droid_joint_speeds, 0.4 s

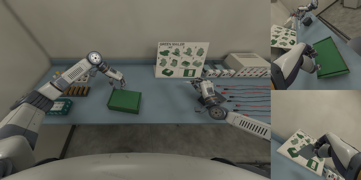R joints 2 78 -40 110 98 43 -30, 545 -378 178, 86 13 -50, 49 7 87, 0, tips 16 43 124, 22 54 125, 4 54 126, -12 48 121, -27 50 109. L joints 58 37 -57 88 96 -81 -47, 526 115 152, -12 0 -99, 1 100 0, 33, tips 15 -23 124, 21 -71 125, 4 -70 125, -13 -71 122, -27 -74 109. Torso joints 731. Base. Head 0 52. Camera 125 0 636, 62 0 -79, 0 -100 0

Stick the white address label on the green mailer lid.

[0.26, -0.82, -0.15, 0.43, 0.84, 0.30, -1.72, 1.00, 0.000, 0.000, 0.000, -0.002, -0.003, -0.003, 0.000, 0.000, 0.000, 0.000, 0.000, 0.000, 0.000, 0.000, 0.000, 0.00, 0.00, 0.00, 0.00, 0.00, 0.00, 0.00, 0.66, 0.000, 0.000, 0.000, 0.000, 0.000, 0.000, 0.000, 0.000, 0.000, 0.000, 0.000, 0.000, 0.000, 0.000, 0.000, 0.000, 0.000, 0.000, 0.000, 0.00, 0.00]
